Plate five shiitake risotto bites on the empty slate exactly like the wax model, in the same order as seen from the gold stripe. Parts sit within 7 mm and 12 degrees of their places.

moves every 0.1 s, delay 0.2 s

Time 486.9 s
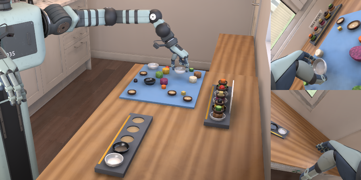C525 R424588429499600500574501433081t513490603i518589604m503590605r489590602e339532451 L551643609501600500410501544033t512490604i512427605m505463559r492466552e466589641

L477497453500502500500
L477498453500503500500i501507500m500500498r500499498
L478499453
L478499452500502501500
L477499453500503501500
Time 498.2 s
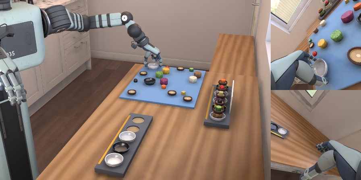C525 R424588429499600500574501433081t513490603i518589604m503590605r489590602e339531450 L521651641500600500400500505040t513496604i513425605m505463563r492466556e431601655

Lt500496500i500504500
Lt500499500i500501500
Lt500495500i500505500m500500498r500500499
Lt500494500i500507500m500500497r500500497
L499498500t501493500i501508500
L499492500t500492500i501508500m500500497
L498484499r500500498
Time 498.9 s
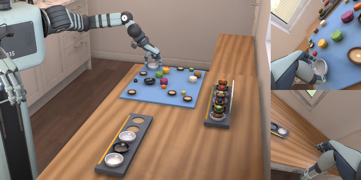C525 R424588429499600500574501433081t513490603i518589604m503590605r489590602e339531451 L521651641500600500400500505034t513492604i512429605m505463560r492466554e431601655

L497478492500501500500m500500497r500500498
L496475482500503500500r500500498
L494479467500505500500
L492486455500507500500m500500498r500499498e508491501
L490493449500508500500e511488500
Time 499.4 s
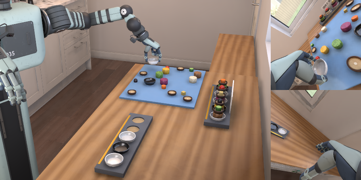C525 R424588429499600500574501433081t513490603i518589604m503590605r489590602e339531451 L521642636501600500400501508033t512492605i513429606m505463557r492466551e433598656

L490497447500508500500
L490498448500507500500
L490499449499507500500
L490500448499508500500
L491499448500508500500
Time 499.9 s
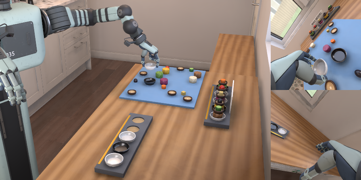C525 R424588429499600500574501433081t513490603i518589604m503590605r489590602e339532451 L516639608501600501402501521033t512492605i513429606m505463555r492465549e440594655

L490499448500508500500
L490500448500507500500
L490499448499507501500
L490499448499508501500
L490499448500508500500
